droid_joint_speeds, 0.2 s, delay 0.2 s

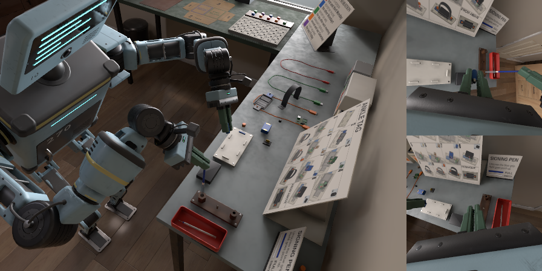R joints 116 9 -63 93 -129 87 47, 602 62 214, 61 33 -72, 47 -88 0, 4. L joints 114 59 -62 109 86 -70 48, 583 232 194, 50 -43 -75, -15 -90 41, 13. Torso joints 337. Camera 798 -313 806, -32 58 -75, 85 53 5

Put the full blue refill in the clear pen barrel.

[-0.04, 0.01, -0.03, 0.02, -0.03, -0.02, 0.02, 1.00, 0.00, 0.00, 0.00, 0.00, 0.00, 0.00, 0.00, 0.92, 0.000]
